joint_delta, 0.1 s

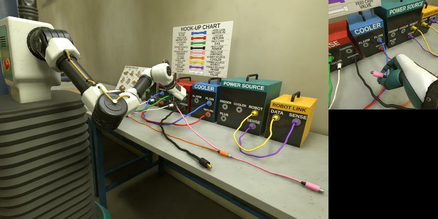R joints 6 51 118 38 -68 85, 513 -365 152, 37 53 -76, 70 -70 -15, 4, tips 17 35 124, 15 62 125, 7 45 62, -10 43 55, -22 42 51. Torso joints 319. Base. Camera -262 -938 377, 74 61 -28, 65 -76 3

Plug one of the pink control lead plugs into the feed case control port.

R501498501498496499496t502517494i503483494m500500500r500500500l500500500 B500482548
